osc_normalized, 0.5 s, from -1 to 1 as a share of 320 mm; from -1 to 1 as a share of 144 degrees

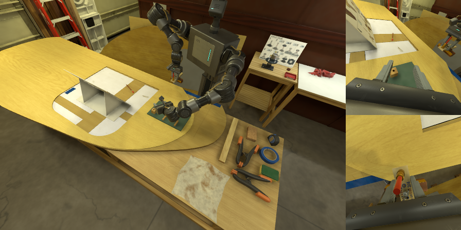R 332 -74 120, 2 1 -100, 36 -93 0, 37. L 636 148 166, -13 -90 -42, -99 14 0, 54. Base. Camera 993 750 892, -40 -49 -77, -81 59 4

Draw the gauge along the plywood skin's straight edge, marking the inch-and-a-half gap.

[-0.053, -0.006, -0.197, 0.008, -0.012, 0.020, 0.54, 0.000, 0.000, 0.000, 0.000, 0.000, 0.000, 0.02, 0.000, 0.000, 0.000]
